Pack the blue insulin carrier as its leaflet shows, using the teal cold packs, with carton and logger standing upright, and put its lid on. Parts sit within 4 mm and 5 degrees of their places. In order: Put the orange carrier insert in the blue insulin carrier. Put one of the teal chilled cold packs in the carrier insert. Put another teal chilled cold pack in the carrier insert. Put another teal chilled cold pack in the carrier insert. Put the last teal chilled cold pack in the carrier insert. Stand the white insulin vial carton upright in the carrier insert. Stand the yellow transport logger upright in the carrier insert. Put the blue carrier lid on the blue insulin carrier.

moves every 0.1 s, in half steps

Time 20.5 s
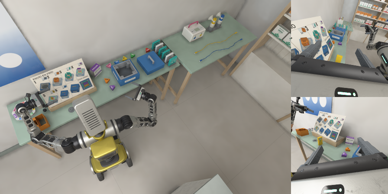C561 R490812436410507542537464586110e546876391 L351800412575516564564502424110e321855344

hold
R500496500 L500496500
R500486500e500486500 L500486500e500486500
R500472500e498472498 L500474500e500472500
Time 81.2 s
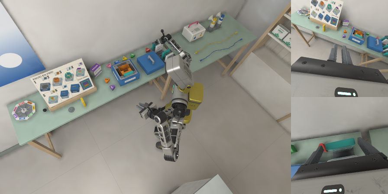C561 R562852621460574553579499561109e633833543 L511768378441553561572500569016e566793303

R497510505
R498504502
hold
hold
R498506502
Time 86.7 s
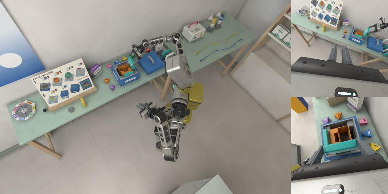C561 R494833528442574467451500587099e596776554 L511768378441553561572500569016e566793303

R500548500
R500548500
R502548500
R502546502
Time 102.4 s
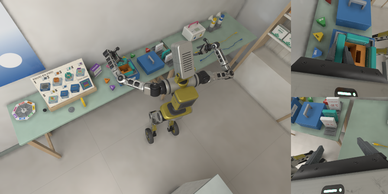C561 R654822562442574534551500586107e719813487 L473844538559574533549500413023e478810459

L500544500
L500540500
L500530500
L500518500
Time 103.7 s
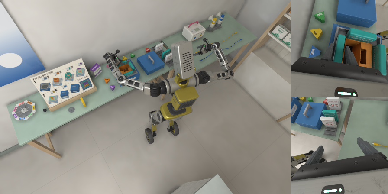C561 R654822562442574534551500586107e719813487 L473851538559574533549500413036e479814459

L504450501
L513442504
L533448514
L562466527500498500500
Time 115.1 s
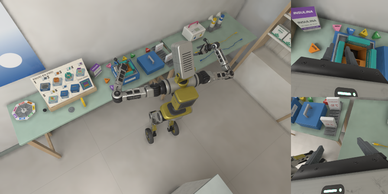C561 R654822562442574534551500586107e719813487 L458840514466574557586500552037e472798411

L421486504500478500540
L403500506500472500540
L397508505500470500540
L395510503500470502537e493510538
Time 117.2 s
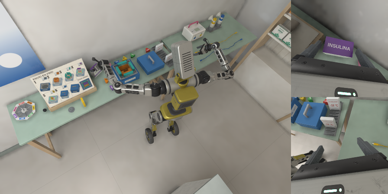C561 R654822562442574534551500586107e719813487 L405852521444574537555500584110e472808438

L494512503
hold
hold
hold
L496506503
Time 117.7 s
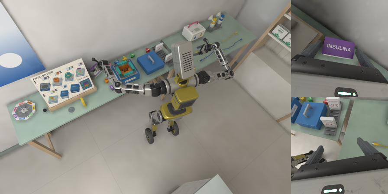C561 R654822562442574534551500586107e719813487 L405854521444574537555500584110e472809439

L493512505
L493512505
L492510503
L496506503
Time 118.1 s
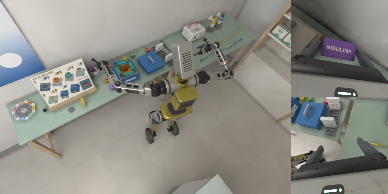C561 R654822562442574534551500586107e719813487 L403856522444574537555500584110e472810441

hold
L500500500
L500500500500498500460
L500500500500498500460
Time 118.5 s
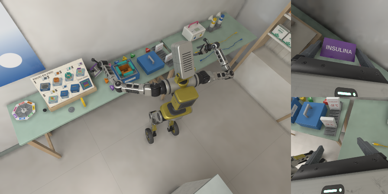C561 R654822562442574534551500586107e719813487 L403857522444574536554500584110e473810442

L500500500500500500460
hold
hold
L500500500500500500460
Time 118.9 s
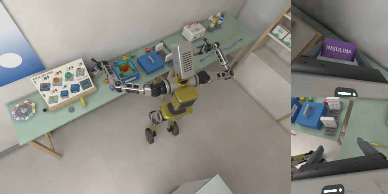C561 R654822562442574534551500586107e719813487 L403857522444574537555500584097e473810441

L500500500498500502490
L500500500498500502490
L498490500500500500490
L498474498
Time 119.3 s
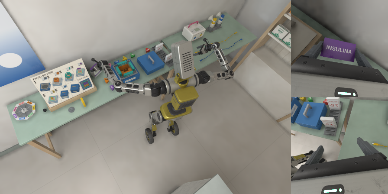C561 R654822562442574534551500586107e719813487 L403856522444575536555500584097e472810442

L500446500
L502420500
L502402502
L500394502
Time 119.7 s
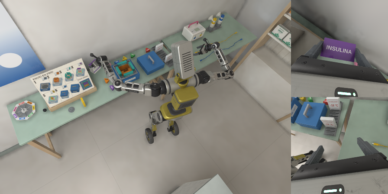C561 R654822562442574534551500586107e719813487 L403838522444574536555500584097e472805441

L510400500500504502500
L529412503500508500500
L554434504500512500500
L581458507500518500500
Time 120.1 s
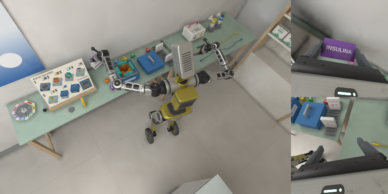C561 R654822562442574534551500586107e719813487 L412821523446574540560501580097e471800439

L599480510500520500500e494490456
L608492511502522500500e496494458
L612500510502522500500e498500466
L613502507500522498500e499500474
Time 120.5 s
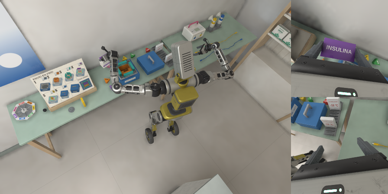C561 R654822562442574534551500586107e719813487 L435819525453574549572500569097e470799430

L614502509500522498500
L614502509500522500500
L614504509500522500500
L612504510500522498500
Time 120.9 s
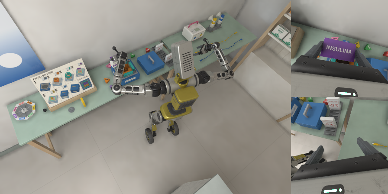C561 R654822562442574534551500586107e719813487 L459819527462574555583501556097e470799428

L601508508500520498500
L583516507500514498500
L556518506
L529518503
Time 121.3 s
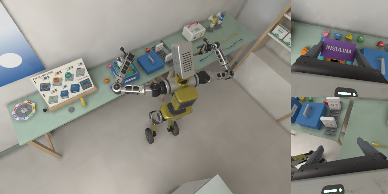C561 R654822562442574534551500586107e719813487 L474822528467574558587500549097e470800430

L510512500500502500500
hold
L502500500
hold
hold
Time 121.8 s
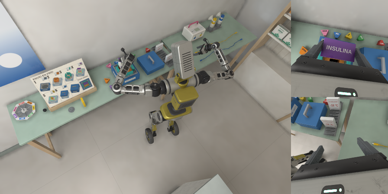C561 R654822562442574534551500586107e719813487 L476824528468575558587500549097e470801430

L500516500
L500536500
L500546500502498500500
L500546500
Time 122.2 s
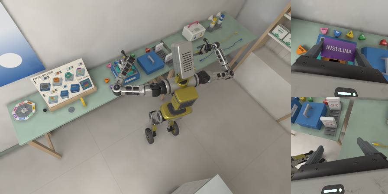C561 R654822562442574534551500586107e719813487 L476832528467574559587499549097e470802429

L502546500
L502548498
L500548498
L500546500
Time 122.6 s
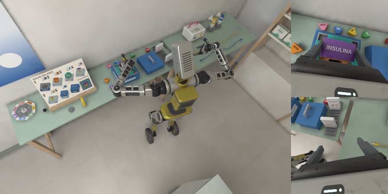C561 R654822562442574534551500586107e719813487 L476843528467574559587499549097e470805427

L502546500e500502500
L502542500
L500528498
L500518498
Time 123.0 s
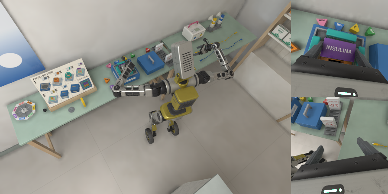C561 R654822562442574534551500586107e719813487 L476851528467574559587499549097e471806427

L500506500
hold
hold
L500504500500500500510
L500504500500500500504
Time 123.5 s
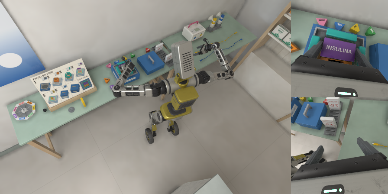C561 R654822562442574534551500586107e719813487 L476851528467574559587500549104e471806428

hold
hold
L500488500
L500466500
